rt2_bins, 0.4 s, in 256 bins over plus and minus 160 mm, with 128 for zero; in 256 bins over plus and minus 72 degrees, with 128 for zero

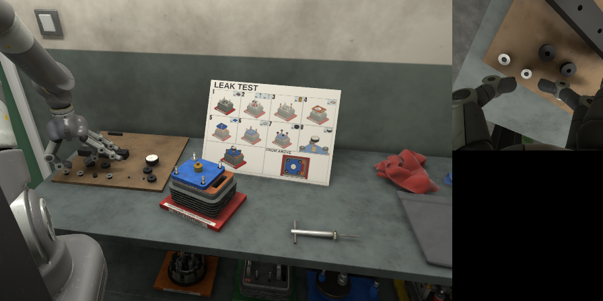R 593 58 54, 1 0 -100, 27 -96 1, 33, tips 0 -30 158, 30 124 157, 0 27 161, -30 122 159. Base. Camera -328 -270 622, 85 -14 -52, -16 -99 0

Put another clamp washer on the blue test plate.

0 128 127 122 128 128 128 199 128 128 128 128 128 128 128 128 128 128 128 128 128 128 128
